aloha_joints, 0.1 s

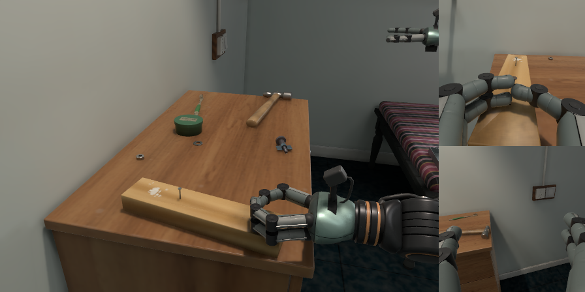R joints 2 24 91 103 -32 11, 624 -257 1172, 85 53 -7, 53 -85 1, 126, tips 0 -75 146, 12 74 147, -12 74 147. L joints -41 26 89 -100 -52 -127, 300 544 1008, 77 64 -7, 64 -77 0, 0, tips 0 8 129, 12 -6 131, -12 -7 130. Torso joints 944. Camera -17 803 1311, 76 -48 -44, -53 -85 1
[-0.714, 0.453, 1.548, -1.746, -0.900, -2.209, 0.00, 0.000, 0.008, 0.129, 0.012, -0.006, 0.131, -0.012, -0.007, 0.130, 0.031, 0.426, 1.583, 1.799, -0.564, 0.184, 1.00, 0.000, -0.075, 0.146, 0.012, 0.074, 0.147, -0.012, 0.074, 0.147, 0.944]

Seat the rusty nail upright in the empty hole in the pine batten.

[-0.706, 0.449, 1.535, -1.756, -0.898, -2.199, 0.00, 0.000, 0.006, 0.128, 0.012, -0.002, 0.128, -0.012, -0.005, 0.129, 0.031, 0.426, 1.583, 1.799, -0.564, 0.184, 1.00, 0.000, -0.075, 0.146, 0.012, 0.074, 0.147, -0.012, 0.074, 0.147, 0.944]
